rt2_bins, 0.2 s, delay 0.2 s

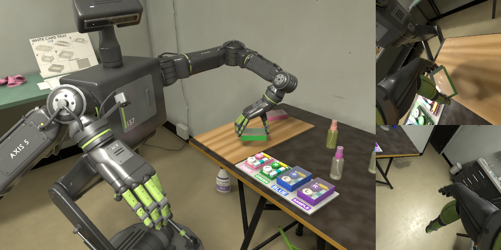R 380 -327 249, 0 0 -100, 100 0 0, 96, tips 15 -12 123, 21 106 124, 4 106 125, -13 107 122, -28 104 102. L 353 327 84, 0 0 -100, 91 42 0, 92, tips 15 7 125, 21 -100 126, 4 -100 125, -13 -100 122, -28 -97 106. Base. Camera 709 -628 620, -51 74 -44, 84 53 -8

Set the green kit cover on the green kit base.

0 128 128 128 128 128 128 0 128 128 128 128 128 128 128 128 128 128 128 128 128 128 128 159 100 125 128 128 170 51 128 128 128 128 128 128 128 128 128 128 128 128 128 128 128 128 128 128
